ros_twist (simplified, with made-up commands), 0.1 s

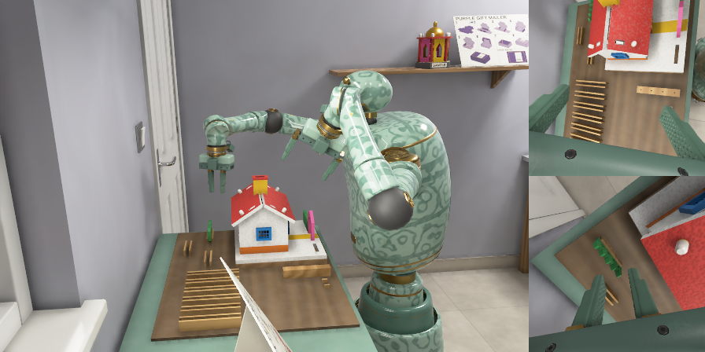R 605 -121 986, 4 4 -100, -93 37 -2, 28. L 358 238 1151, 40 -41 -82, -87 12 -48, 110. Base. Camera 566 1457 1479, -8 -96 -28, -100 9 -3

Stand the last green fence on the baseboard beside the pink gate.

right_twist: {linear: {x: 0.101, y: 0.041, z: -0.177}, angular: {x: -0.04, y: 0.08, z: 0.92}}
right_gripper: {position: 0.028}
left_twist: {linear: {x: 0.000, y: 0.000, z: 0.000}, angular: {x: 0.00, y: 0.00, z: 0.00}}
left_gripper: {position: 0.110}
cmd_vel: {linear: {x: 0.000, y: 0.000}, angular: {z: 0.00}}
